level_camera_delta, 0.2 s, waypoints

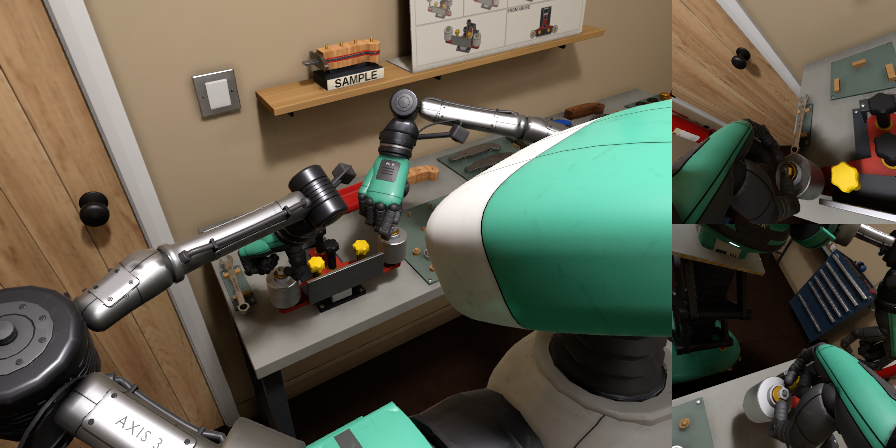R 77 495 603, 0 100 1, -40 1 -92, 10, tips 17 29 106, 18 65 108, 6 43 73, -10 40 66, -21 39 59. L -119 494 501, 1 100 0, 87 -1 -50, 10, tips 17 -29 106, 18 -65 107, 6 -44 74, -10 -40 66, -21 -39 60. Base. Camera 627, -3 62 79, 100 5 0

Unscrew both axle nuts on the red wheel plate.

R501499500500554501501t500500500i500500500m500500500l500500500 L499499500500556500499t500500500i500500500m499500500r500499499l500500500 B500500500
